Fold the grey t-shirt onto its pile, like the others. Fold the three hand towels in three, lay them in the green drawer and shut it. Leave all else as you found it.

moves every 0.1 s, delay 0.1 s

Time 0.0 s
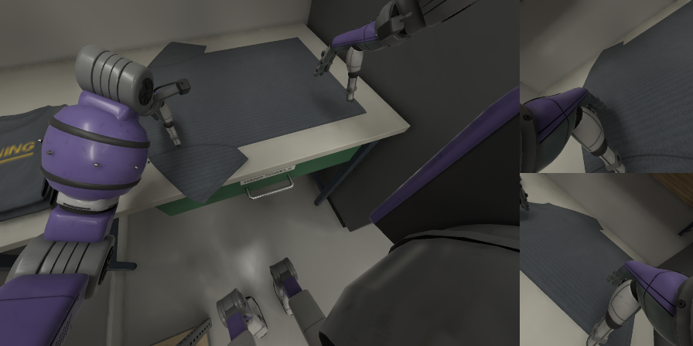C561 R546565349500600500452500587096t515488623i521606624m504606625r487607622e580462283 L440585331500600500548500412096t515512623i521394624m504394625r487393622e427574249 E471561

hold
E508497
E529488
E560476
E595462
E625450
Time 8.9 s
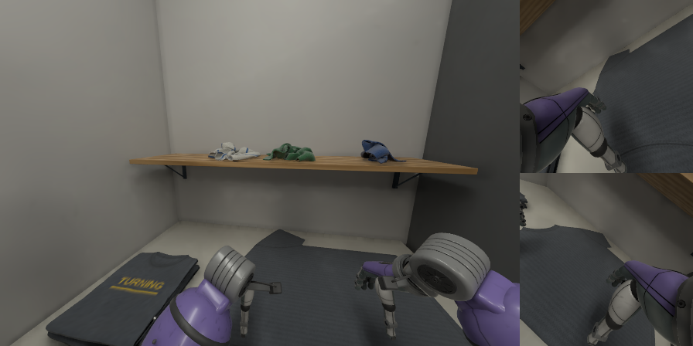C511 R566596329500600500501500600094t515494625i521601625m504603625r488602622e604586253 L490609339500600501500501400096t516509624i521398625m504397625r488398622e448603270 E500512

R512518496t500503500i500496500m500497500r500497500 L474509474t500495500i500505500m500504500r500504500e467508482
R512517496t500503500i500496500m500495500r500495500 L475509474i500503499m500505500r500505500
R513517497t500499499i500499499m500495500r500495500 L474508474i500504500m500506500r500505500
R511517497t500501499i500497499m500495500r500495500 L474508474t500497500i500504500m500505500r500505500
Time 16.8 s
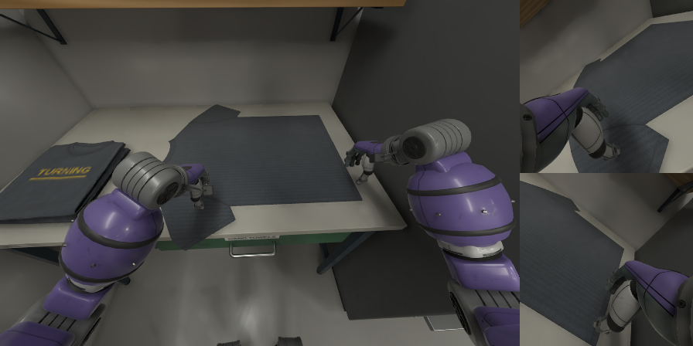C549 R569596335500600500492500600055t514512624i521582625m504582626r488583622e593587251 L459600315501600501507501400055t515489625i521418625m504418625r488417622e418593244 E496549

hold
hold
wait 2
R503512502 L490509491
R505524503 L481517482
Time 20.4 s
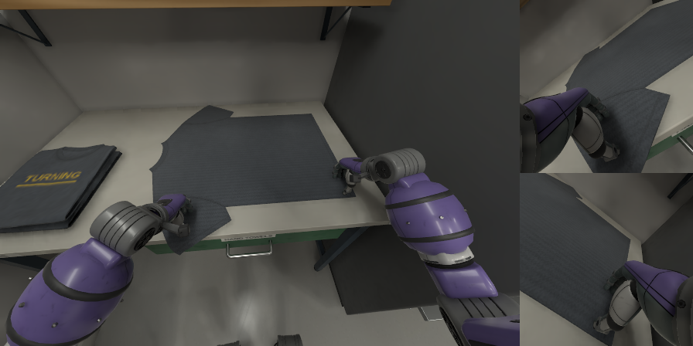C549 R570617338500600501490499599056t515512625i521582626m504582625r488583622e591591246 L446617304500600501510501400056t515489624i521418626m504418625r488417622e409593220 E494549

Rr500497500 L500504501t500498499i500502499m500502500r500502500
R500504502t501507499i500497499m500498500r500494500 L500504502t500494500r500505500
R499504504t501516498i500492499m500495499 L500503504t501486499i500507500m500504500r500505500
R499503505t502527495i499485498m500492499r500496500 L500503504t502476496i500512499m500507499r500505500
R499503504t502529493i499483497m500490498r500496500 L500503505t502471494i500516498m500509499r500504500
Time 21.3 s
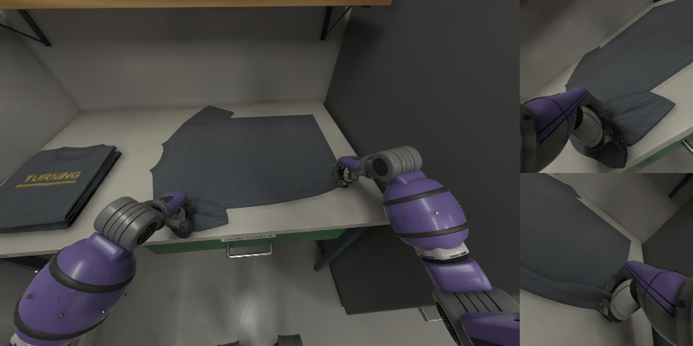C549 R569617341500600501490500599008t517543619i521563623m504568623r488571622e590591248 L446617306500600501509501400009t517457619i521435623m504431623r488428622e410593222 E494549

R500502503t499491503i500503501m500501501r500499500 L500502503t499509503i500498501m500500501r500502500
R500502503t499489503i501505502r500502500 L500502503t499512503i500495502m500498502r500498500
R500502503t499489503i501507502m500503502r500504500 L500502503t499513503i500494502r500497500
R499502504t499494502i500504501m500501501r500501500 L500502503t499508503i500497502m500500502r500499500
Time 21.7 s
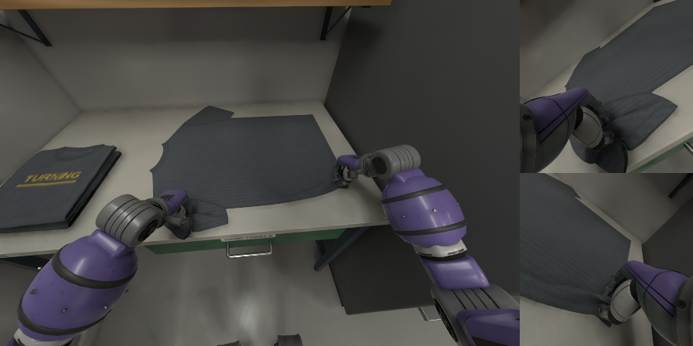C549 R569617342500600501490499599017t516533622i521563624m504566624r488567622e589591249 L446617308500600501509501400015t516465622i521436624m504433624r488433622e410593223 E494549

Rt500496501i500503501m500500501r500499500 L500503503t500500501i500499501m500499501r500505500
R500503503t500501501i500499501m500497501r500496500 L500503503t501491499i500502500m500501500
R500503503t501505499i500499500m499500500r500494500 Lt502483496i500507498m500503499r500506500
R500503503t501515496i500494498m500498499 L500503503t502480493i500509497m500505498
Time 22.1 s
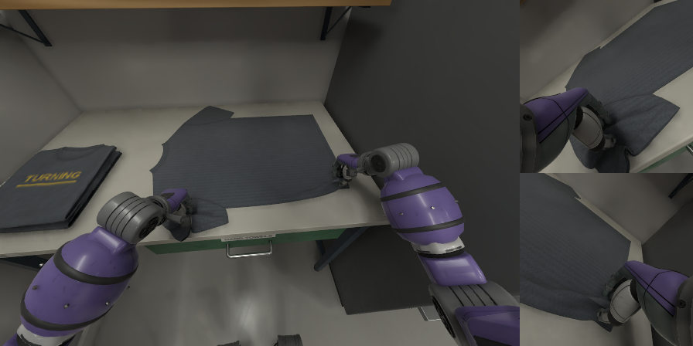C549 R569617343500600500490500599024t515527624i521565625m504566625r488567622e589591250 L446617309500600500509500400020t515470624i521436625m504434625r488435622e410594224 E494549

R500503502t502524492i500489496m500495498r500495500 Lt501484494i500509497m500505499
Rt502523492i500488496m500494498 L500502502t501491497i500506499r500502500
R500502501t502514495 Lt500494498i500504499
Rt501510496i499493498 Lt500495498r500502500
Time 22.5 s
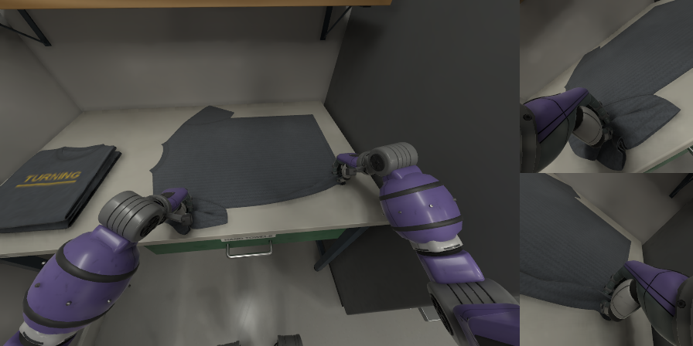C549 R569617344500600500490500599003t516543620i521559623m504562623r488561622e589591250 L446617309500600500509500400002t516457621i521441623m504439623r488439622e411594224 E494549

Rt501508498i499494499m500497500r500499500 Lt500496499i500503499r500502500
Rt501510496i499492498m501497500 Lt500494498i500504499m500501500
Rm501496499r500498500 Lt500492497i499506499m500502500
R500502501t502515493i500489496m501494498r500498500 L500502501t501487494i499509497m500503499
Rt502516493i500488496m500494498r500498500 Lt502481491i499512496m500505498r500501500
R500502501t502519491i500487495m500494498 Lt502480490i500513495m500505498
Ri499486495m500493498r500499500 L500502501
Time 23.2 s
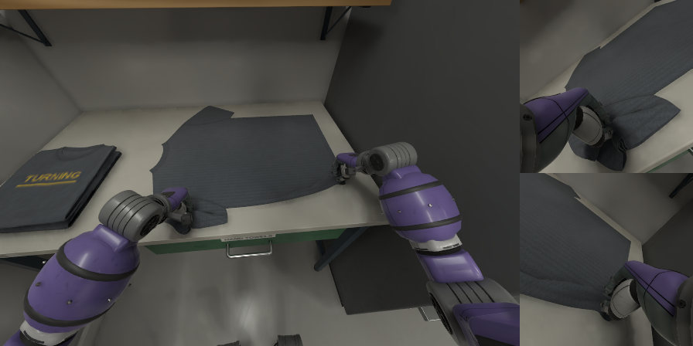C549 R569617344500600501490500599002t516543621i521558624m504560624r488558622e589591251 L446617310500600500509500400001t516457621i521441624m504441623r488442622e411594225 E494549

Rt502520491r500499500 Lt502480490i499514495m500504499r500501500
Rt502520490 L500502501t502479490i499514495m500504499
Rt502521490i500485494m500492497r500499500 Lm500505499r500501500
Rr500499500 Li500515495r500501500
Lm501505498r500502500
Rr500499500 Lt502478489i499516494m501505498
Rt502521490
Lm500505498
hold
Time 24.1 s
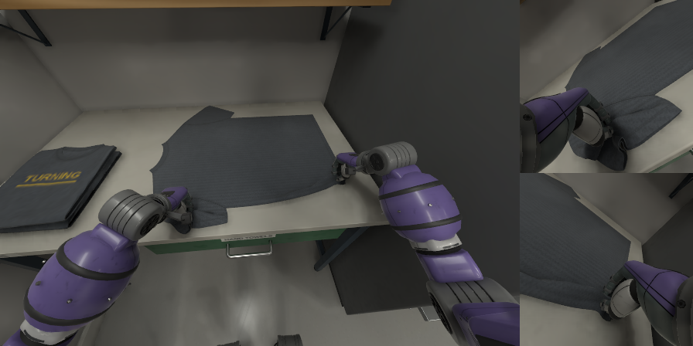C549 R569617344500600501490499599000t516544622i521558624m504560624r488555622e589591251 L446617310500600501510501400000t517457622i522441625m504443624r488445622e411594225 E494549

hold
Ri498484494r500499500 Lm500505498
Lt502477489
Ri499484494m501492497
Rt503522489m501492497 Li498516494r500501500
Lm500506498
hold
Li499517493
R500500501 L499499501t502476488
R500497501 L499494503501499500500
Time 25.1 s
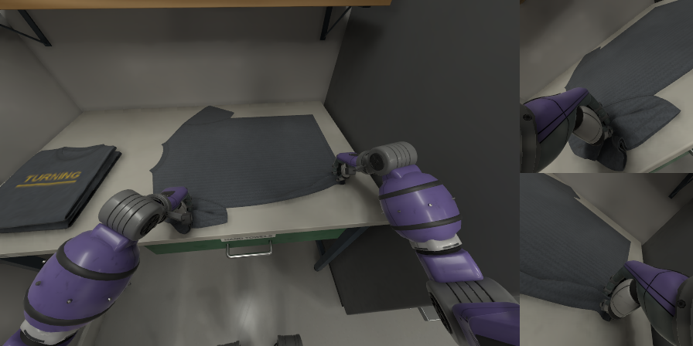C549 R569617344500600501490499599000t517543622i521558625m504559625r488555622e589591251 L446617310500600501509501400000t516457622i520441625m504444624r488446622e411594225 E494549

R500495502 L499489505502499500500i500518493
R500493502i499484493r500499500 L500486506502500500500r500501500
R500492503 L500485508502500500500m501506497
R500493503 L499485509502500500500
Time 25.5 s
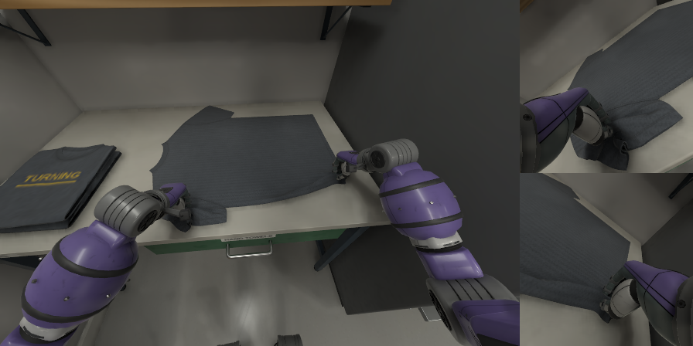C549 R569615345500600500490500599000t517543622i522558625m504559625r488554622e589590252 L446613312500600502510502401000t516456622i520440625m503444624r488446622e411593227 E494549

R500493504m500491496 L499484511502500501500
R500493504 L499483512502500501500
R499493506 L499482514502500500500
R499494506m501492497 L498481516502500500500
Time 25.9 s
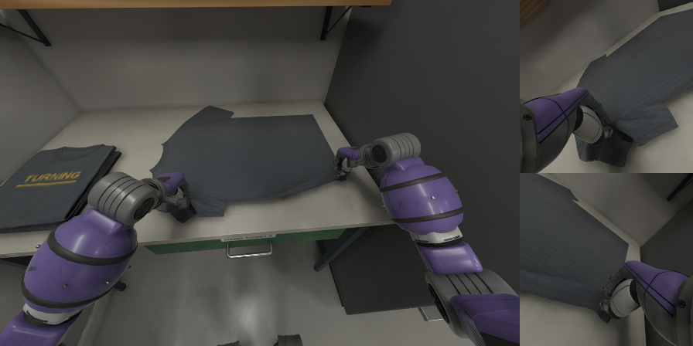C549 R569612346500600500490500599000t517543622i522558625m504559625r488554622e589589254 L445606316499600505510506401000t516456622i520440625m504444624r488446622e411592232 E494549

R499493507t502523489 L498481518502500500500
R499493507 L498481520502500500500
R499494507 L498484521502500500500
R499496508i497483493m500491496 L498487520
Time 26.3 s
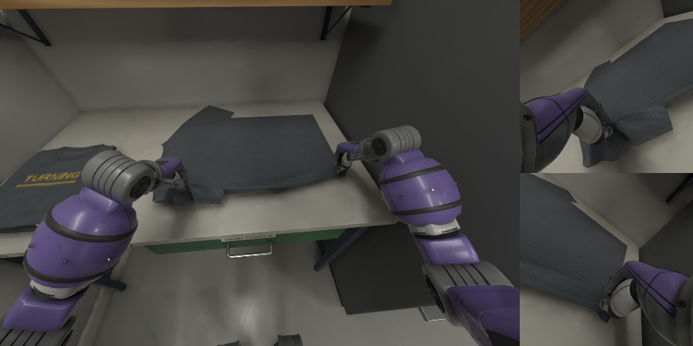C549 R568609349500600500490500599000t517544622i522558625m504559625r488554622e588588258 L444599323499600508510508401000t516456622i520440625m504444624r488446622e412590240 E494549

R500496508 L498490521501500500500
R500496509 L498491521
R499497509i500482493 L498493522
R498497509r500499500 L498494523
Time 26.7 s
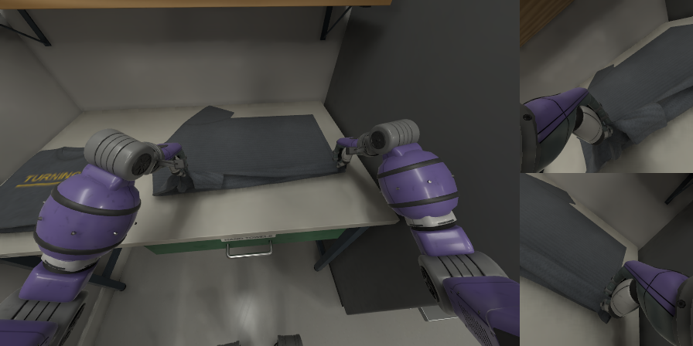C549 R568607352500600500490500599000t516544622i519558625m503558625r488554622e587586261 L444594332499600509510509401000t516456622i520440625m504444624r488446622e414588248 E494549

R499497510 L498495524
R499497511t503523488 L497495524
R499498511 L497496525
R499499511 L497498526
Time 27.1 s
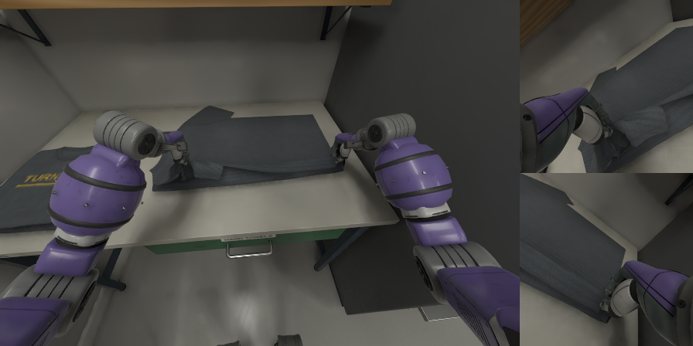C549 R568606356500600500490500599000t516544622i520558625m503558625r488553622e586585265 L443592342499600509510509401000t516456622i520440625m504444624r488446622e416585256 E494549

R499500508 L498499519
hold
hold
R501499500 L500500500
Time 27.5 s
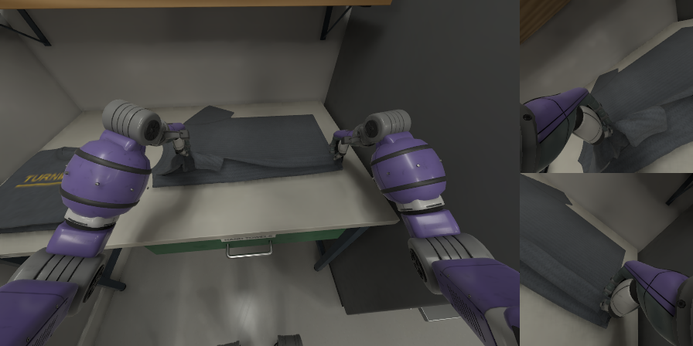C549 R567606359500600500490500599000t516544622i520558625m503558625r488553622e585584267 L442591349499600509510509401000t516456622i520440625m504444624r488446622e418582261 E494549

hold
hold
hold
hold
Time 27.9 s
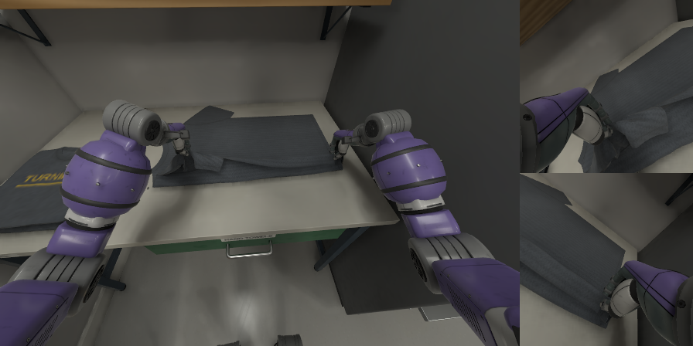C549 R567606360500600500490500599000t516544622i520558625m503558625r488553622e585584268 L442591349499600510510510401000t516456622i520440625m504444624r488446622e418582261 E494549

hold
hold
hold
hold
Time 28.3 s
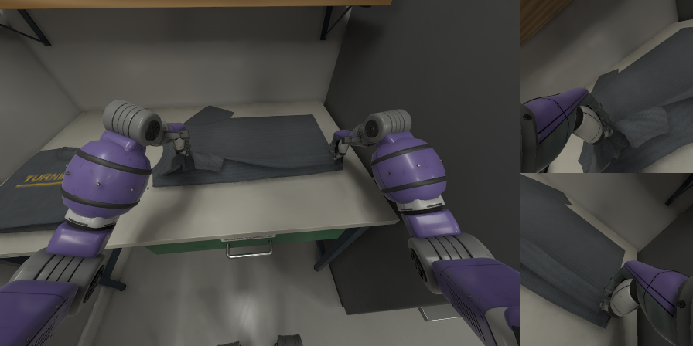C549 R568606360500600500490500599000t516544622i520558625m503558625r488553622e585584268 L442591349499600510510510401000t516456622i520440625m504444624r488446622e418583261 E494549

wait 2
R500501503 L499502509
R500501507 L498504518
R499502510 L498505523
R500502510 L498506523
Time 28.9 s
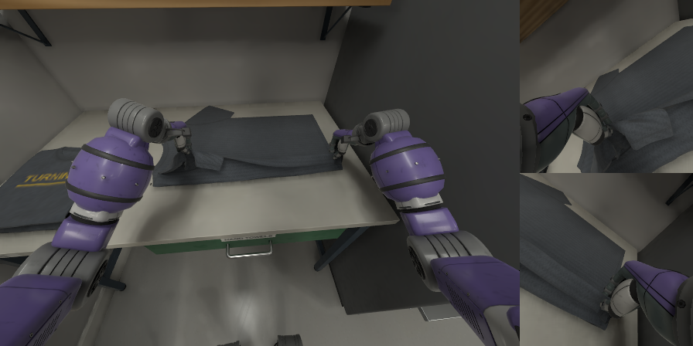C549 R568606361500600500490500599000t516544622i520558625m503558625r488553622e584583268 L441592354499600509510509401000t516456622i520440625m504444624r488446622e419582263 E494549

R500503508 L498507522
R500503508 L498508520
R499503508 L498509519
R499503508 L498510519
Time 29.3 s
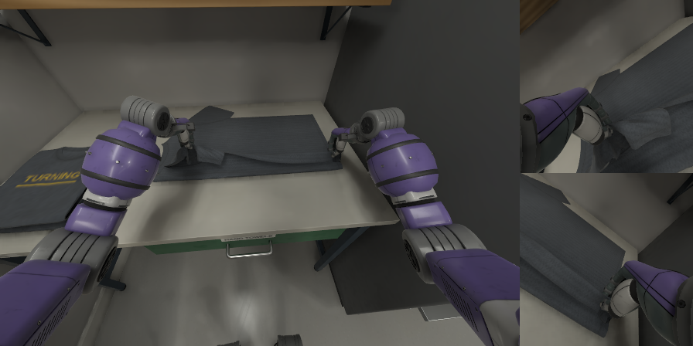C549 R567607365500600500490500599000t516544622i520558625m503558625r488553622e583582271 L441595363499600509510509401000t516456622i520440625m504444624r488446622e422579268 E494549

R499503507 L498510518
R500503508 L498511518
R499504507 L498513517
R499505507 L498514516
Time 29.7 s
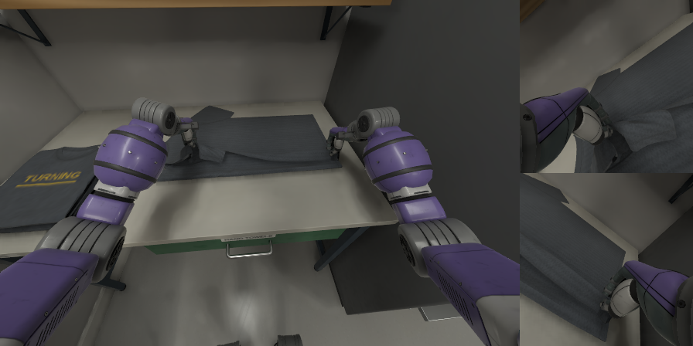C549 R567609368500600500490500599000t516544622i520558625m503558625r488553622e581581273 L440600370499600509510509401000t516456622i520440625m504444624r488446622e425577271 E494549

R499506507 L499516516
R500506507 L499517515
R499507506 L499518515
R499506505 L499516513
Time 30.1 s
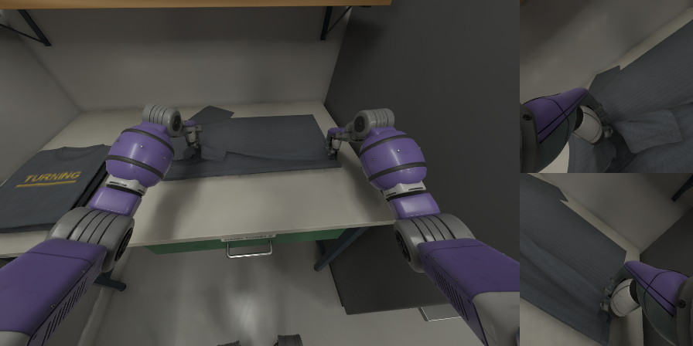C549 R567611371500600500490500599000t516544622i520558625m503558625r488553622e579581275 L439607376499600509510509401000t516456622i520440625m504444624r488446622e429574275 E494549

R500504503 L499512508
hold
hold
hold
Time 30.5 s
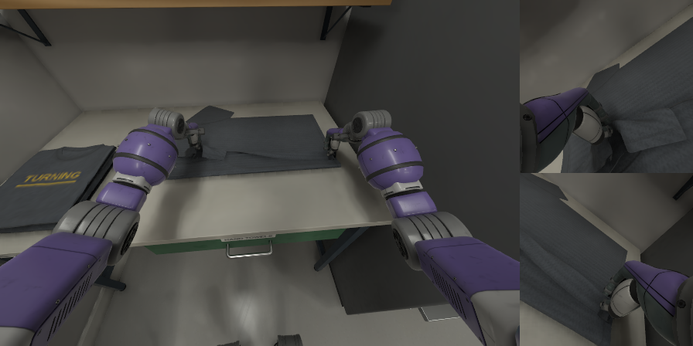C549 R567612372500600500490500599000t516544622i520558625m503558625r488553622e579580276 L439610379499600510510510401000t516456622i520440625m504444624r488446622e431573277 E494549

L499500500
hold
hold
L499500501
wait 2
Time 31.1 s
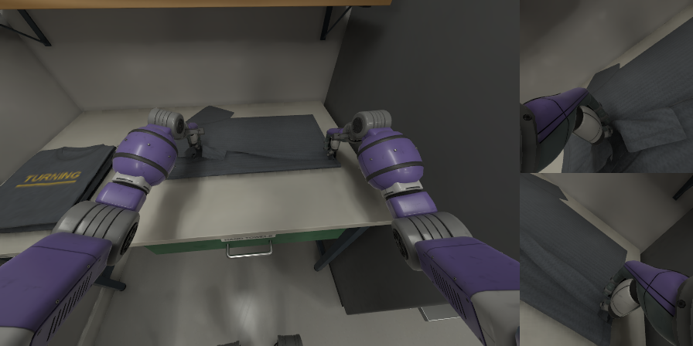C549 R567612372500600500490500599000t516544622i520558625m503558625r488553622e579580276 L439610380499600510510510401000t516456622i520440625m504444624r488446622e431573277 E494549

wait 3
R500500500501500501500t502523489 L500500500501500500500t503478489i500518493
Rt501513494i500488496m501495498r500502500 L500500500502500500500t501487495i501513496m500503499r500498500
R500501501502500500500t500499500i500497499m501499500r500506500 L499500500502500501500t500502500i501505499m500499500r500495500
R499501501503500500500t499491502i501501500m501502500r500507500 L499499501502500501500t499510502i501500500m500496501r500493500
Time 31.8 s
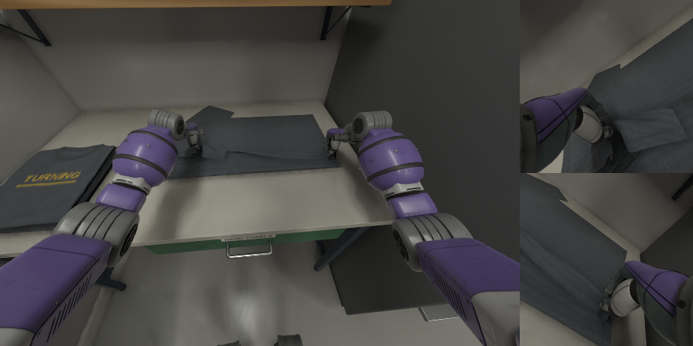C549 R567612372500600501490499599000t516543622i521558625m504558625r488554622e579581276 L439610380499599511510511401000t517456622i521441625m504443624r488446622e431573277 E494549

R499501501t499487502i500505500m500505500r500508500 L500500501503500500500t498514502i500496500m500493501r500492500
R500501502502500500500t498490502i500504500m500503500r500503500 L500500501503500500500t498511502i500497500m500496501r500497500
R500500503502500500500t499490501i500507500m500506500r500506500 L500501501502500500500t499509501i500494500m500494500r500494500
R500501502503500500500t500497500i500502500m500502500r500503500 L500500503502500500500t500502500i500498500m500498500r500498500
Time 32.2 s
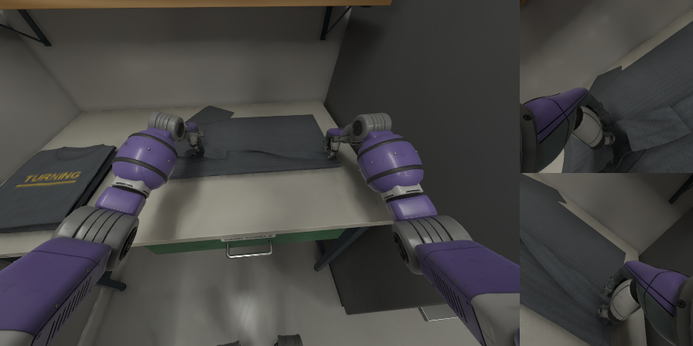C549 R567613373500600505490495599016t515531625i521562625m504562625r488561622e579581275 L438610380498599515510515402016t515469625i521438625m504438625r488438622e430575275 E494549

R500500502503500500500t500495500i500506500m500506500r500507500 L500500503502500500500t500505500i500494500m500494500r500493500
R500500503t500499500i500502500m500502500r500503500 L500500503503500501500t500501500i500498500m500499500r500498500
R499500504502500501500t500494500i500506500m500506500r500507500 L500500503t500506500i500493500m500494500r500493500
R499501504502500501500t500498500i500502500m500502500r500502500 L500501503502500500500t500502500i500498500m500499500r500498500
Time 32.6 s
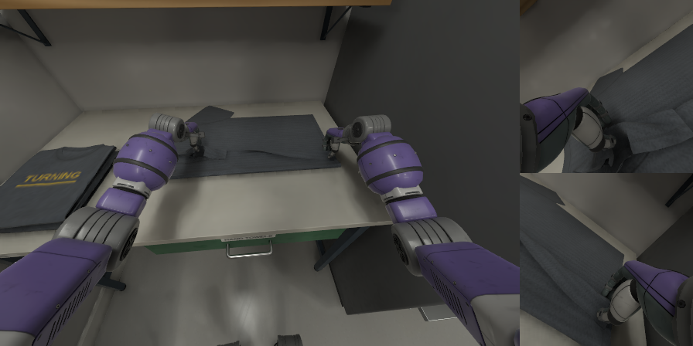C549 R567613374500600508490492599025t515527625i521567625m504567625r488567622e579582274 L438610381498598518510518402024t515473625i521434625m504433625r488433622e430575275 E494549

R499500504503500500500t500493500i500507500m500507500r500506500 L500500504503500500500t500507500i500493500m500493500r500493500
R500500505503500500500t500498500i500502500m500502500r500501500 L499500504t500502500i500499500m500498500r500499500
R500500505502500500500t500493500i500506500m500507500r500506500 L499499504502500500500t500507500i500494500m500493500r500494500
R500500505502500500500t500498500i500501500m500501500r500502500 L500500504502500500500t500501500i500499500m500499500r500499500
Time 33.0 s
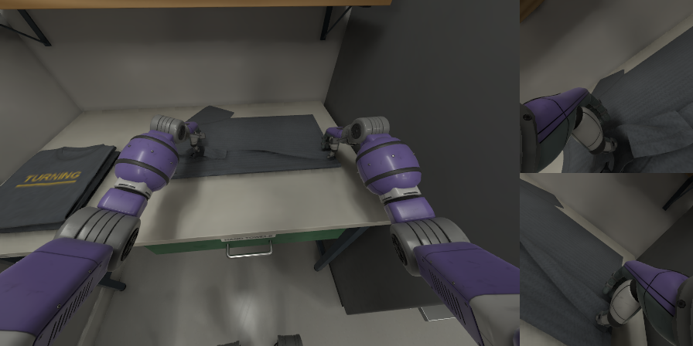C549 R566613376499599512490488599035t514522625i521572625m504572625r488572622e578582274 L438610383498598521510521403034t515478625i521428625m504428625r488428622e431575275 E494549

R499500505503500500500t501493500i500507500m500507500r500507500 L500501504503500500500t500507500i500493500m500494500r500493500
R499500506503500501500 L500500505503500500500m500495500
R499500508504500501500r500505500 L499500507504500501500i500495500r500495500
R499500511506500500500t500498500 L499500510506500501500
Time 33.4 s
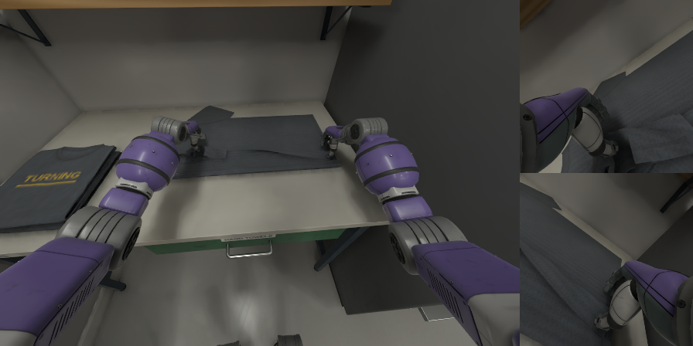C549 R566613379498599515490485598048t515516625i521578625m504579625r488579622e577582275 L438610385498597525510525404047t514484625i521422625m504422625r488421622e431575276 E494549

R499500516507500500500 L498500513507500501500
R498499521507500501500 L498499515507500501500
R497499524507500501500 L498499518507500501500
R497499525507500501500 L499499519507500501500
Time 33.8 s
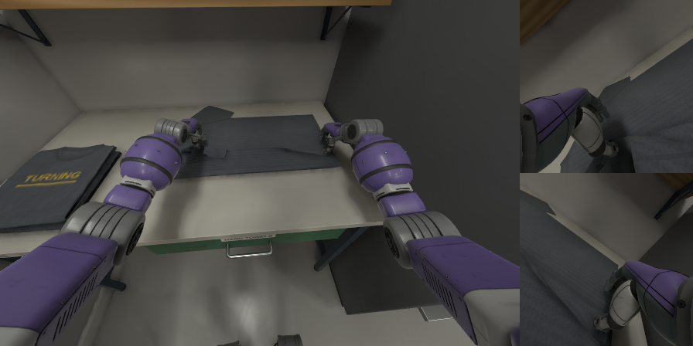C549 R565613386497597524490476596050t515514625i521579625m504579625r487580622e575581277 L437610391496594534509534406049t514485625i521421625m504421625r487420622e433574277 E494549

R498499522507500501500 L498499517507500500500
R498499520508500501500 L499498516508500500500
R499498515508501500500 L498498511508500501500
R499497510507501500500 L500496507507500501500
